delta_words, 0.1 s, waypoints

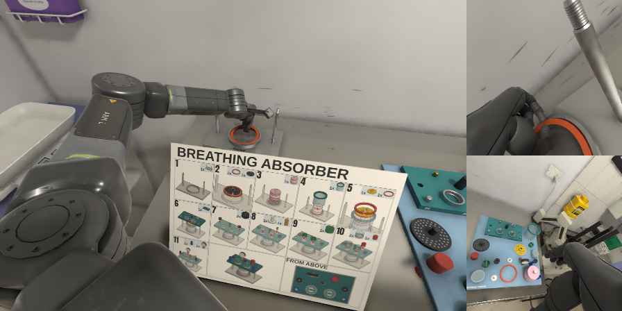R 537 67 -56, 0 100 0, 66 0 75, 96, tips 15 -12 123, 21 106 124, 4 106 125, -13 107 122, -28 104 102. L 59 527 674, 4 99 13, -33 14 -93, 0, tips 18 -35 106, 19 -55 108, 7 -45 63, -10 -42 56, -22 -42 51. Base. Head 41 45. Camera 550, 0 71 70, 100 0 0

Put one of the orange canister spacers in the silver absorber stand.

R right 1 away 1 tipaway 0 L right 0 tipaway 0 open 2t500502500i500497500m500500500r500500500l501501500 B500501500
